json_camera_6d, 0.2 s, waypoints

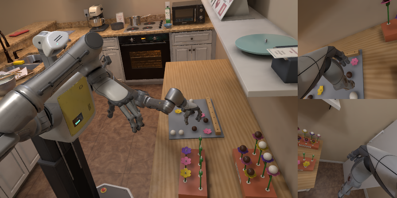R -77 64 722, 11 84 53, 80 24 -55, 104, tips 9 -10 133, 25 112 135, 7 113 135, -11 113 131. L 260 131 1322, 10 84 53, -90 31 -32, 57, tips 13 -14 134, 26 -87 135, 7 -87 135, -11 -44 71. Base. Camera 1776, -11 -84 -53
{"right": {"position": [-0.077, 0.064, 0.722], "rotation": [0.586, -0.483, 0.650, 0.803, 0.239, -0.546], "gripper": 0.104, "thumb": [0.009, -0.010, 0.133], "index": [0.025, 0.112, 0.135], "middle": [0.007, 0.113, 0.135], "ring": [-0.011, 0.113, 0.131]}, "left": {"position": [0.260, 0.131, 1.322], "rotation": [0.430, 0.438, -0.790, -0.897, 0.308, -0.317], "gripper": 0.057, "thumb": [0.013, -0.014, 0.134], "index": [0.026, -0.087, 0.135], "middle": [0.007, -0.087, 0.135], "ring": [-0.011, -0.044, 0.071]}, "base": [0.000, 0.000, 0.000]}

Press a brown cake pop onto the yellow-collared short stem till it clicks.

{"right": {"position": [-0.077, 0.065, 0.722], "rotation": [0.580, -0.489, 0.652, 0.808, 0.237, -0.540], "gripper": 0.104, "thumb": [0.009, -0.010, 0.133], "index": [0.025, 0.112, 0.135], "middle": [0.007, 0.113, 0.135], "ring": [-0.011, 0.113, 0.131]}, "left": {"position": [0.282, 0.125, 1.349], "rotation": [0.566, 0.391, -0.726, -0.818, 0.376, -0.435], "gripper": 0.057, "thumb": [0.013, -0.014, 0.134], "index": [0.026, -0.087, 0.135], "middle": [0.007, -0.087, 0.135], "ring": [-0.011, -0.044, 0.071]}, "base": [0.000, 0.000, 0.000]}
